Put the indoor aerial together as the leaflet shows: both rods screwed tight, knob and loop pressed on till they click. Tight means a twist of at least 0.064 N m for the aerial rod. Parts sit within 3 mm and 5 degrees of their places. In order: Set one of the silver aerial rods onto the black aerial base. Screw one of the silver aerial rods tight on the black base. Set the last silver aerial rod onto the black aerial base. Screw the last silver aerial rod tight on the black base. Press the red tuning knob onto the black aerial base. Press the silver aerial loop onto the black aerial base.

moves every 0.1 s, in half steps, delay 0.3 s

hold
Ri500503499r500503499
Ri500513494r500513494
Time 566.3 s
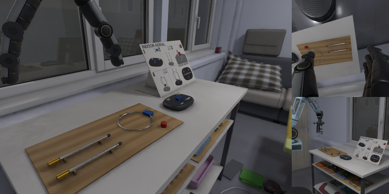C522 R466513327500600500416500446152t500408676i530590678m500590678r470590678e565384316

Ri500520490r500520490
Ri500528483r500528483
Ri500522485r500522485
Ri500512491r500512491
Ri500506495r500506495
hold
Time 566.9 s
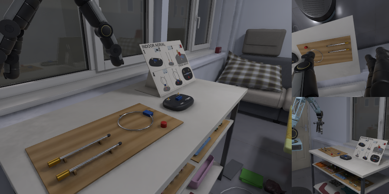C522 R466513327500600500416500446152t500407676i530619662m500590678r470619662e565384316

hold
R500504502500504502500t500504500m500497500
R499512506497510504500t500507500m500493500
R495528513493522505500t500510500m500490500
R491544523488534508500t500510499m500490499
R490558529486544509500t500510499m500490499
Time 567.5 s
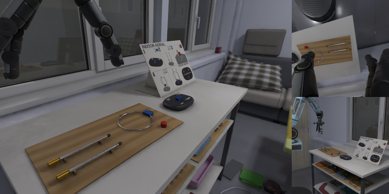C522 R466514327499600500415499447152t500408676i530623658m500589678r470623658e565384316

R489568533482552511500t500508500m500490500
R489574535477558512500t500507500m500490500
R489576536478558510500t500506500m500489500
R491574537476556507500t500507500m500489500
R489574535474556507500t500507500m500489500
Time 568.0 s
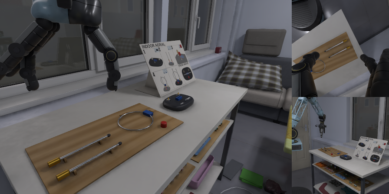C522 R463529334490599488402488486124t500424676i530623658m500572678r470623658e559390326

R489576536472556507500t500508499m500489500
R489576535469554504500t500508500m500488500
R489574533469552502500t500509500m500488500
R489572533471546502500t500509500m500488500
R493564525477536502500t500509500m500488500
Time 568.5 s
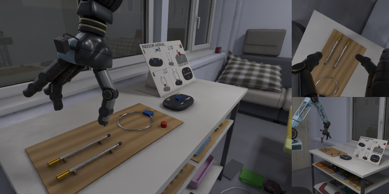C522 R459549343475593475410487541098t500434676i530623658m500555678r470623658e553401345

R495554515484524501500t500509500m500488500
R497538505491514502500t500509500m500488500
R499522504t500510500m500489500
R502508500t500511500m500490500
R500504498500500500500t500511500m500495500
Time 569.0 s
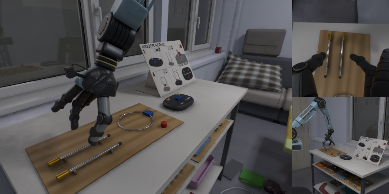C522 R457565349465587466428499569071t500444676i530623658m500539678r470623658e551413361

Rt500512500m500496500
Rt500512500
Rt500512500
R500498500t500502499m500498499
Rt500509497i500499501m500484495r500499501
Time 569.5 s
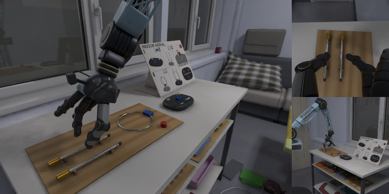C522 R457568350464587465430499571042t500461676i530623658m500526678r470623658e551416364

Rt500502500i500501499m500500501r500501499
Rt500504500m500503501
Rt500503501i500502498r500502498
R498502500t500504501m500500501
R495506497t500504500m500496500
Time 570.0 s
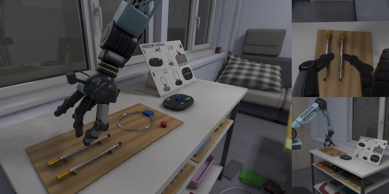C522 R457568350464587466430499571025t500471675i530623659m500519677r470623659e551416364

R487514493t500505500
R482522488t500502499m500496499
R480526488t500511497i500499500m500484494r500499500
R482528490t500501500i500502498m500499500r500502498
R489526494t500502500m500497500
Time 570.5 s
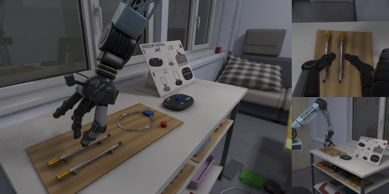C522 R455570349464587465430499571022t500475676i530622659m500520678r470622659e549417364

R495524497t500498501m500508503
R498518498t500499501i500505496r500505496
R500512500i500505496r500505496
Ri500503497r500503497
R500502500
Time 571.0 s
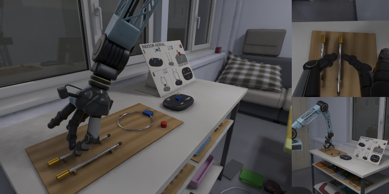C522 R451577347464587465430499571012t500479675i530621660m500515677r470621660e544423366

Ri500502498r500501499
Rr500503497
hold
hold
R502502500t500502500i500502498m500498500r500503498
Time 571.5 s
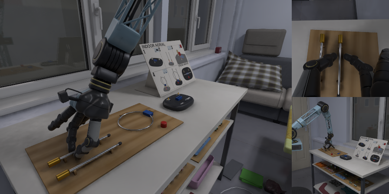C522 R451579347464587465430499571017t500478676i530623659m500519678r470622659e544425367

R502504500t500505500m500496500
Rm500495500
Rt500505500i500502498m500495500
Rt500505500m500495500
R500502502t500505500m500495500
R500496502t500505500m500495500
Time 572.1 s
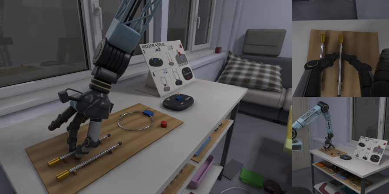C522 R452579346464586465430499571010t500482676i530622659m500514678r470624657e544425367

R500488502502498500500t500502499m500497499
R505474505504496503500t500505498i500501499m500492496r500496503
R512462513507494505500t500505497i500496504m500490495r500493506
R529458530516488511500t500504498i500493505m500493497r500492506
R544462546524482515500i500493505r500492506
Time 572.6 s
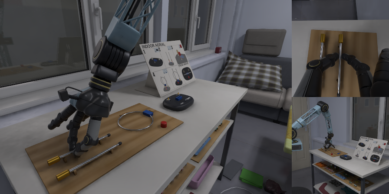C522 R452577347464587466429499571004t500484676i530622660m500512679r470624657e544424366

R556468558531476518500t500505498i500492506m500492497r500492506
R562476566536474522500t500507497i500492505m500490496r500492505
R566482568539472520500t500508497i500492505m500489495r500492505
R565482570541472518500i500493504m500487494r500492505
R568482569544472517500t500510496i500492504m500485493r500492504
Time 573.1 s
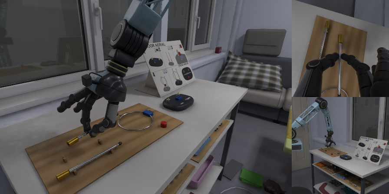C522 R464567360455587480420471553003t500485676i530610668m500511678r470611667e563413369

R573480576546470515500i500492504r500492504
R578478581551470512500i500493503r500493504
R579480583553470511500i500494503e582486506
R578480581555470509500r500495503e578490506
R579480585556472505500e566488499
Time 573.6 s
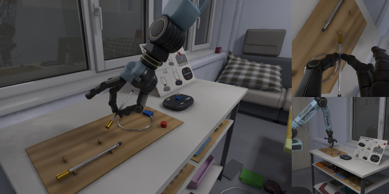C522 R481562379445584501417446515002t500485676i530599674m500511678r470600673e583410374

R577480583556472503500e551486492
R577480583559474500500e539486487
R577480583560478498500
R577482583560480496500
R575482582559480491500
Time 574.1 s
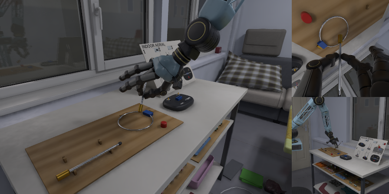C522 R502556403437573526424448462002t500485676i530595676m500511678r470595676e603406374

R574484580557482489500e510502502
R565490570551486490500e508510512
R550500555540492492500e502518519
R531508537528496493500e498520520
R517510518515498497500e495516515
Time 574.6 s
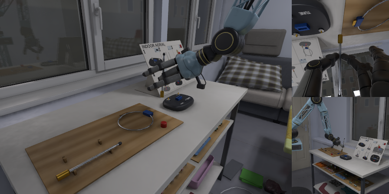C522 R522551425433557549433484427002t500485676i530595676m500511678r470595676e609405373

R507510505t500509496m500486494
Rt500506498i500499500m500491496r500499500
R500502500500502500500t500504499i500501499m500494498r500501500
Ri500503498r500503499
Ri500505498r500504498
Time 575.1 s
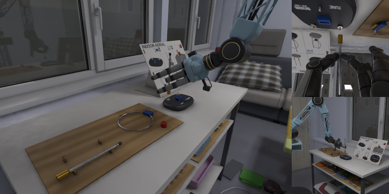C522 R529552432433550555436500423002t500485675i530594677m500511678r470594676e610409377

Rt500504498m500493497r500503498
hold
hold
R502506502500500502500
R505512503499500504500i500501499r500501500
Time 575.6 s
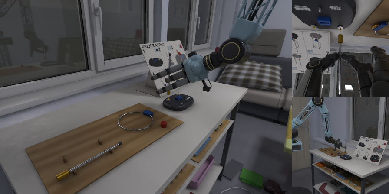C522 R529553432434550556436500424003t500485676i530599674m500511678r470598674e609409377

R505518503497500504500
R504516501497500504500
R502510500
hold
hold
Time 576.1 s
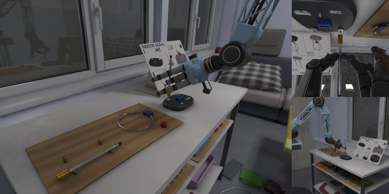C522 R529556433432549555436497424003t500485676i530600674m500511678r470600674e611412381

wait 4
R498500500
hold
R498502500
R500504500
R500508500
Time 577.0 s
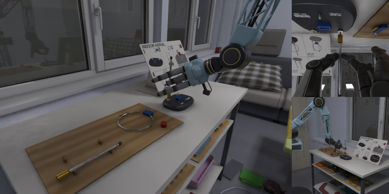C522 R529556433432549555436496424003t500485676i530600673m500511678r470600674e611413381

R500508500
R500506500
R500504500
hold
hold
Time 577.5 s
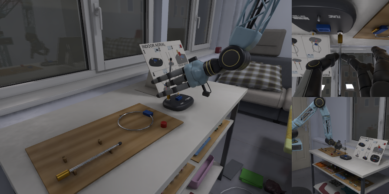C522 R529558433432549555436496424003t500485676i530600673m500511678r470600674e611414382

R500500500
hold
Rt500503499m500495498
Rt500501500m500498500
Rt500499500m500501500
hold
R500498500500498500500t500499500m500501500
R500492502500492500500t500499500m500501500
R500484502500488500500t500497500m500503500
R500472500495492495500t500492500i500508496m500508500r500508495
R500460500490498488500t500494500i500514492r500516490
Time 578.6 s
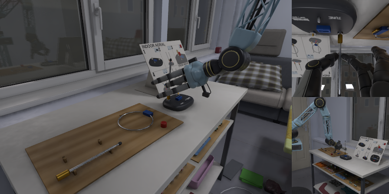C522 R529558433432549554436497423007t500483676i530600673m500513678r470600674e612414383

R498456502484502478500t500497500i500516490r500516490e490432429
R496460501478502469500i500515490r500514490e479430420
R495464503475502464500i500511491r500510492e480442429
R493470503476504467500i500507494r500507494e496462450
R497478504476504467500i500504496r500505496e517484477
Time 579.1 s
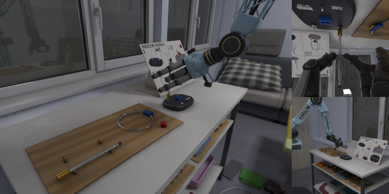C522 R529551433434558548439497420020t500477676i530612667m500520678r470613666e612404372

R497482504476500467500e538504504
R495480505480492469500e556522526
R496480507482488470500e553532539
R497484505483478472500i500501500e551542549
R495488503486460477500e554554558
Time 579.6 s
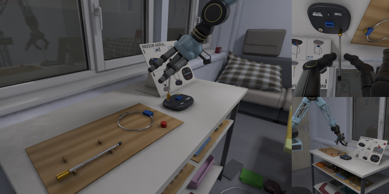C522 R528544433457584533437498422021t500477676i530624657m500521678r470625657e613396362

R497494504489448482500
R499496504491440482500
R497498504495436485500
R495498503497436485500
R497498504499438484500
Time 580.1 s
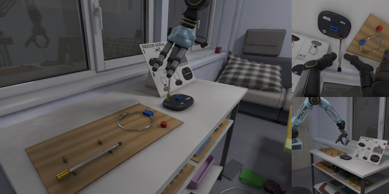C522 R528540434474596510468501405021t500477676i530625657m500521678r470625657e629411377

R496498501501438484500
R494498501503438484500
R496498501505438485500
R496498499505440487500e484520519
R496498497507448487500
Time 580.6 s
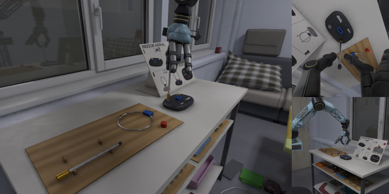C522 R528539434487599497527501404021t500477676i530625657m500521678r470625657e629422387

R498498500506460491500
R496498499505474495500
R500500500503486496500
hold
hold
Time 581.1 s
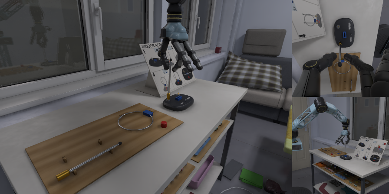C522 R528538434498600499567500426021t500477676i530625657m500521678r470625657e626424390

hold
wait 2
R498500500t500504500m500496500
R498500502t500505500m500495500
Rt500505500m500495500
Rt500505500m500495500
